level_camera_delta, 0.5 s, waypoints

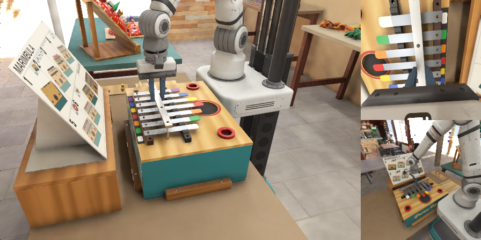R -68 395 764, 0 100 0, -96 0 -26, 20. Base. Camera 609, 1 53 85, 100 -1 0

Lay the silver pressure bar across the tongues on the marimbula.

R500504501500500500480 B500500500
